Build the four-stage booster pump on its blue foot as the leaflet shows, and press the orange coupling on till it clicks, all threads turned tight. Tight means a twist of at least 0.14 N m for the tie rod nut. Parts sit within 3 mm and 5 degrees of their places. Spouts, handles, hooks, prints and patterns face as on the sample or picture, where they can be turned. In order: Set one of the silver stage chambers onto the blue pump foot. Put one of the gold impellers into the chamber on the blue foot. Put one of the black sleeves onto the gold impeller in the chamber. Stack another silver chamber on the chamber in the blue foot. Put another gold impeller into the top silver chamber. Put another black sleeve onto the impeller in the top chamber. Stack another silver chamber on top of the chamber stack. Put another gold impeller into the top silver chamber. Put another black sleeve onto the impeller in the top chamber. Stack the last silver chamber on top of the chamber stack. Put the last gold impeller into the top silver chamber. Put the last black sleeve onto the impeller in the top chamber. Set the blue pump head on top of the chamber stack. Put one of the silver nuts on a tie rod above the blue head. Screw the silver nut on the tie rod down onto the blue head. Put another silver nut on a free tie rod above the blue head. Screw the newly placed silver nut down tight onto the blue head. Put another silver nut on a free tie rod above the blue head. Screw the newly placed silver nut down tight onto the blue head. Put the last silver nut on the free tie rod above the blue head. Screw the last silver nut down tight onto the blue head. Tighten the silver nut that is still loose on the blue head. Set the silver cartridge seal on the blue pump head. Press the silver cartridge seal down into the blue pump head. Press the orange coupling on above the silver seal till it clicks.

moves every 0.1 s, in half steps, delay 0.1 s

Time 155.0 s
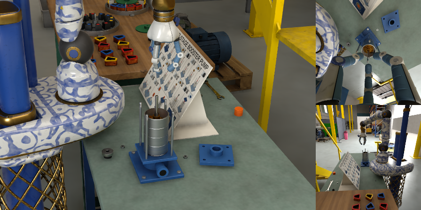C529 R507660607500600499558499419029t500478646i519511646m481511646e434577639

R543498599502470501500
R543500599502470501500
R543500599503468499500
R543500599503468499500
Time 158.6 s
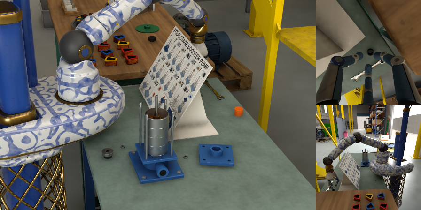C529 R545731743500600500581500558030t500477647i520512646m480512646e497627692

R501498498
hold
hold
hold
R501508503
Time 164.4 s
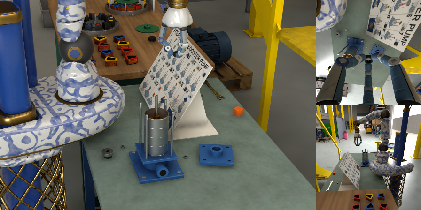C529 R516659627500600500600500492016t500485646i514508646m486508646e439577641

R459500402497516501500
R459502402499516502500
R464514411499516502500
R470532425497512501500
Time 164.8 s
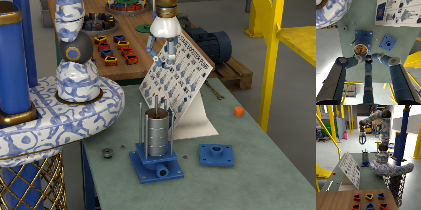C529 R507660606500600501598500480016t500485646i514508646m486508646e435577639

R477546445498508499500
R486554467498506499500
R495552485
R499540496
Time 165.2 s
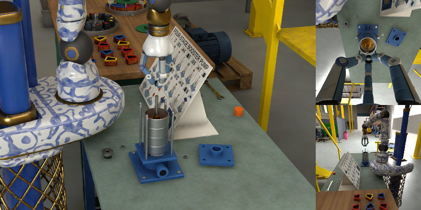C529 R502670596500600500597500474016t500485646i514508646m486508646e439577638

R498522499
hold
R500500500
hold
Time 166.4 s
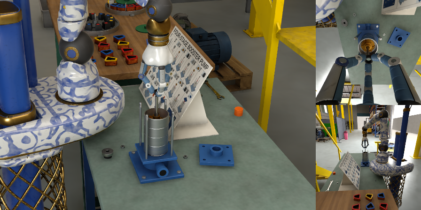C529 R502676595500600500597500474016t500485646i514508646m486508646e442577637

R500526500
R500534500
R500544500
R500548500
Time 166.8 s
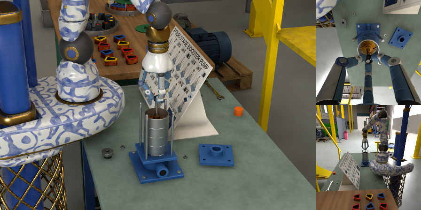C529 R502682595500600500597500474016t500485646i514508646m486508646e446578637

R500540500
R500526500
R500516500
R500512500
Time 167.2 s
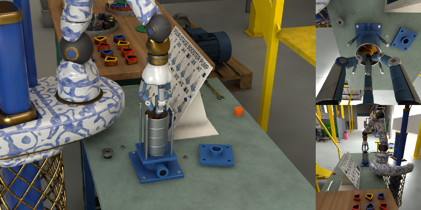C529 R502691595500600500597500474016t500485646i514508646m486508646e451578636

R500510500
R500510500t500506498i493495497m507496497
Rt500502499i498498499m503499499
R502502501t500499500i500501500m499500500
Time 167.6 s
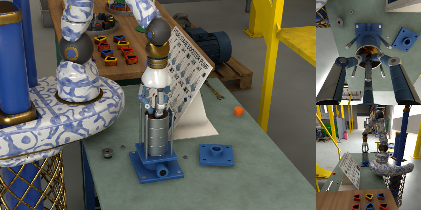C529 R502693595500600500597500474016t500485646i514508646m486508646e453579635

Ri501501500m499501500
Rt500499500i501502500m498501500
Rt500498500i502502500m498501500
Rt500497500i503502500m497502500
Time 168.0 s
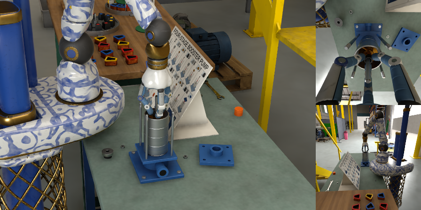C529 R502693595500600500597500474020t500483647i516509646m484508646e453579635

Ri502501500
Rt500497500
Ri501500500m499501500
Rt500498500m499501500
hold
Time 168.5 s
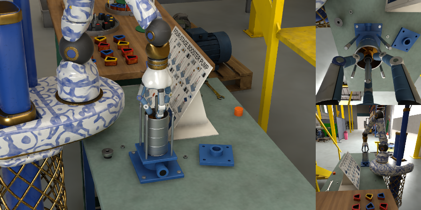C529 R502693595500600500597500474027t500478647i518511646m481511646e453579635

Ri501500500
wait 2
R500484500
R500464500
R500438500
R504420501t500497500i503502500m497502500
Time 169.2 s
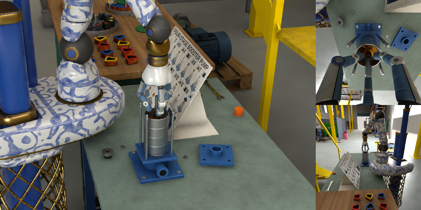C529 R502690595500600500597500474028t500478647i519511646m481511646e450578636

R528422506500504500500t500491500i508505500m492505500
R555438513499508502500t500486500i512507500m488507500
R580478520501512503500
R591520524502514501500
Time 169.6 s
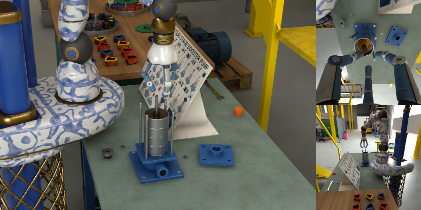C529 R508674597500600499596500471044t500469647i526515646m474515646e445577637

R587554523500514500500i503502500
R575574521501512498500
R570584519501510498500
R568586518501510498500
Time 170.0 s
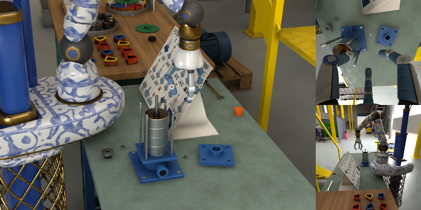C529 R526683602499600500592501462057t500463647i532518646m469518646e464582637

R567586520499510497500
R568584518499510497500
R568584518501510498500
R564584517501510498500
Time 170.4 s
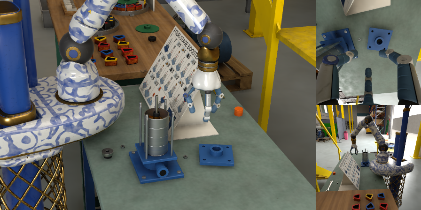C529 R541701606499600500589501455058t500463647i532518646m468518646e483591636

R548580513499508497500
R529570508
R511552504501502498500
R502534501
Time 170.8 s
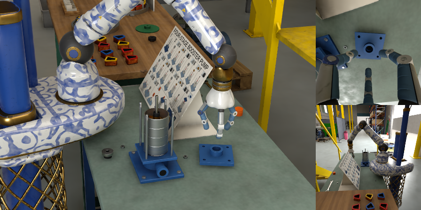C529 R552718609499600500587501450058t500463647i532518646m468518646e497602636

R500516500
hold
hold
hold
hold
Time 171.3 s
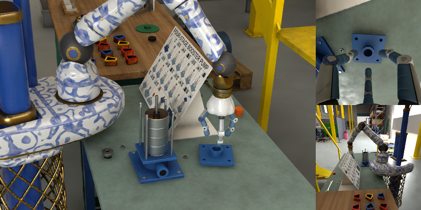C529 R552723609500600500587500450058t500463647i532518646m468518646e499604636

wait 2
R501516498500504500500
R501532496500506500500
R501544496500506500500
R499548497500506500500
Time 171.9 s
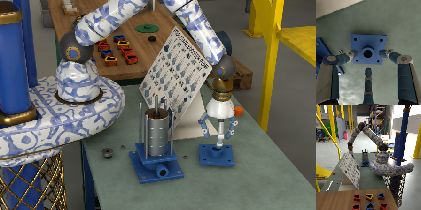C529 R552726609500600500585500448058t500463647i532518646m468518646e501607635

R498542499
R500530500
R500514500
hold
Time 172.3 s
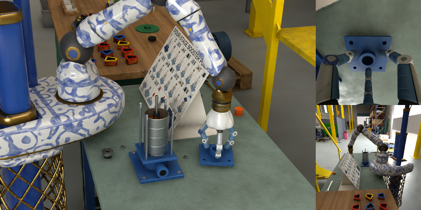C529 R553735608499600500584500446058t500463647i532518646m468518646e505612634

hold
hold
Rt500505500i496498500m504498500
hold
Rt500505500i496498500m504498500
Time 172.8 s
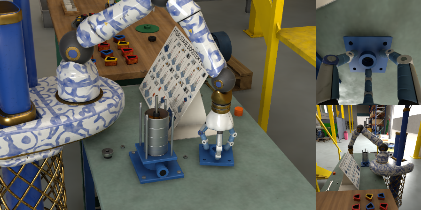C529 R552736608500600500584500446056t500464647i531518646m469518646e505612634

Rt500505500i496498500m504498500
Rt500505500i496498500m504498500
Rt500505500i496498500m504498500
Rt500501500i496498500m504498500
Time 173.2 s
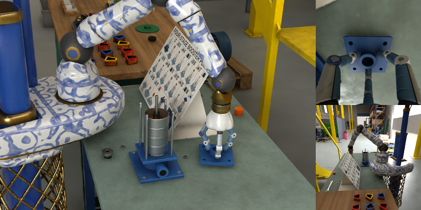C529 R552736608500600500584500446044t500471647i526516646m474515646e505612634

Rt500499500i496498500m499500500
Ri497498500m499500500
Ri496498501
Rt500506498i494496498m507496498
Rt500519493i480488489m522487490
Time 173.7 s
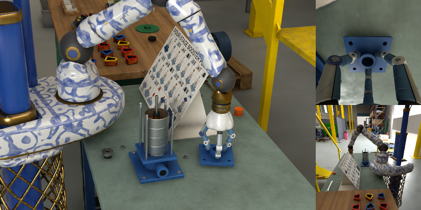C529 R552736608500600500584500446041t500470647i522513647m474515647e505612634

Rt500524489i473484482m529483484
Rm526484484
Ri474485484m525484485
Rt500525488i471483481m528482482
Rt500528486i468481477m531480479
Rt500530484i466479474m534478475
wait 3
R500496500
hold
hold
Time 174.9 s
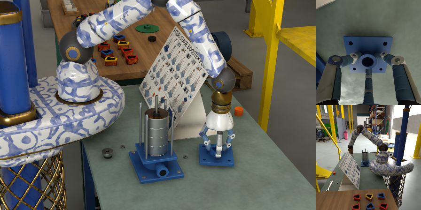C529 R552736608500600500584500446035t500474646i520512646m478514646e505612634

R500482500
R499464497
R494438494
R488412487501496498500
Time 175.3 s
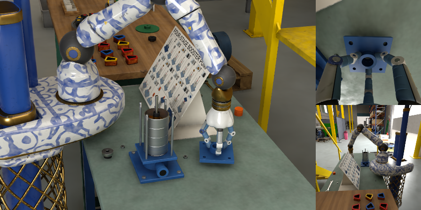C529 R552732608499600500584501446035t500474646i520513646m478514646e504610634

R479400475500494500500
R470400466500492500500
R465404462500490500500
R466402460500490500500
